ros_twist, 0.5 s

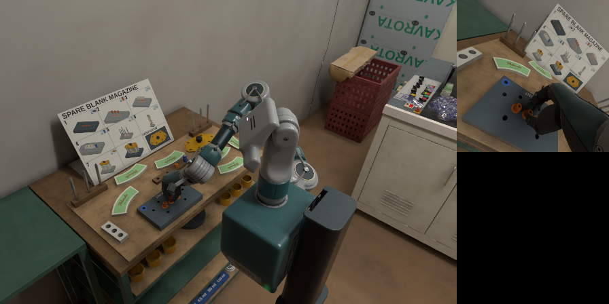R 453 -37 55, 7 4 -100, 100 -2 7, 6, tips 14 36 124, 25 58 126, 8 55 125, -10 43 56, -22 42 50. Base. Camera -207 537 936, 47 -64 -61, -78 -62 5

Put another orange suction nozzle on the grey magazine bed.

twist: {linear: {x: -0.007, y: -0.008, z: -0.035}, angular: {x: -0.02, y: -0.12, z: 0.00}}
gripper: {position: 0.000}
thumb: {thumb_x: 0.000, thumb_y: 0.000, thumb_z: 0.000}
index: {index_x: 0.000, index_y: 0.000, index_z: 0.000}
middle: {middle_x: 0.000, middle_y: 0.000, middle_z: 0.000}
ring: {ring_x: 0.000, ring_y: 0.000, ring_z: 0.000}
little: {little_x: 0.000, little_y: 0.000, little_z: 0.000}
cmd_vel: {linear: {x: 0.000, y: 0.000}, angular: {z: 0.000}}
